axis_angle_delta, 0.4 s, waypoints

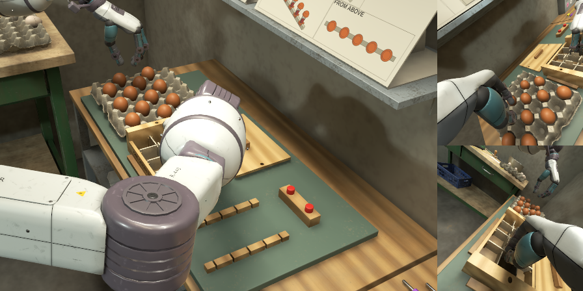R 730 -94 72, 2 3 -100, 5 100 3, 0, tips 22 49 153, 29 67 154, 6 67 155. L 781 292 174, 0 0 -100, -89 46 0, 19, tips 21 -39 153, 29 -78 155, 5 -78 154. Base. Camera 258 -919 801, 47 66 -58, 83 -56 2

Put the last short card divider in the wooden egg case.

right position: 0.0 0.0 0.0; thumb: 0.1 1.5 -0.5; index: 0.0 -1.0 -0.4; middle: 0.0 -0.8 -0.4
left position: 0.0 0.0 0.0; gripper: 7.2; thumb: 0.0 4.8 0.0; index: -0.7 -5.0 -0.2; middle: 0.3 2.5 -5.7
base: 0.0 0.0 0.0
